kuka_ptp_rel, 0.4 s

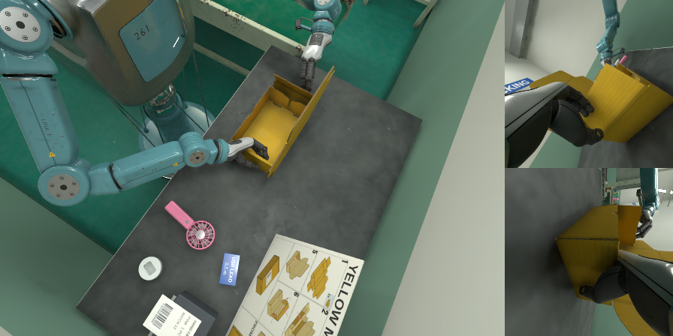R joints 44 43 -64 106 27 -31 -28, 534 -113 831, 70 -4 -71, 12 99 6, 6, tips 17 42 124, 21 62 124, 4 64 125. L joints 40 39 -28 88 104 -59 -80, 544 163 922, 36 -45 -82, -4 87 -49, 36, tips 15 -21 124, 21 -72 125, 4 -73 125. Torso joints 295. Base. Camera 635 -367 1581, -14 30 -94, 86 51 4

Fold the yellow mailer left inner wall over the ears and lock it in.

R: GRIP(0.0)
L: PTP_REL {A1 0.64, A2 -1.91, A3 -7.23, A4 6.03, A5 -15.53, A6 7.32, A7 9.14}
L: GRIP(36.3)
